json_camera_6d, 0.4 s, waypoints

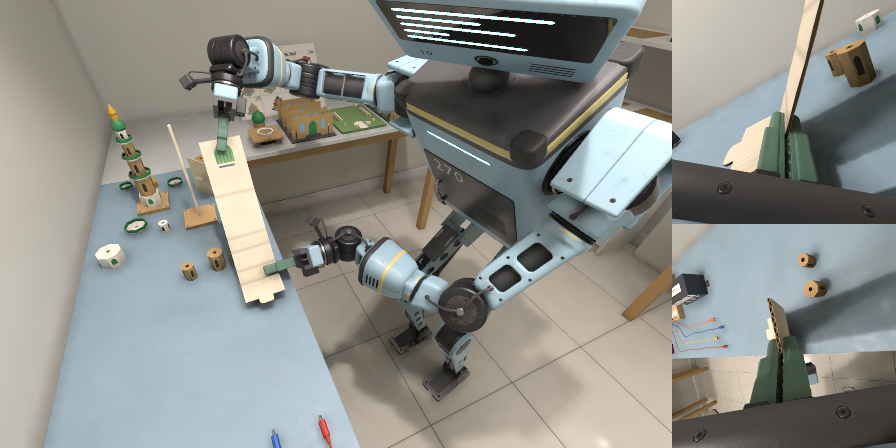R -259 -175 739, -10 99 4, -34 -7 94, 2. L -159 107 773, -91 27 -31, -30 7 95, 2. Base. Camera 626, 0 -76 -65
{"right": {"position": [-0.259, -0.175, 0.739], "rotation": [-0.936, -0.079, -0.342, -0.336, -0.072, 0.939], "gripper": 0.002}, "left": {"position": [-0.159, 0.107, 0.773], "rotation": [-0.282, -0.959, -0.013, -0.298, 0.075, 0.952], "gripper": 0.002}, "base": [0.000, 0.000, 0.000]}

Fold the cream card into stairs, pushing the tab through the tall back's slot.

{"right": {"position": [-0.259, -0.175, 0.739], "rotation": [-0.922, -0.075, -0.380, -0.362, -0.183, 0.914], "gripper": 0.000}, "left": {"position": [-0.155, 0.100, 0.753], "rotation": [-0.356, -0.896, 0.264, -0.205, 0.350, 0.914], "gripper": 0.000}, "base": [0.000, 0.000, 0.000]}
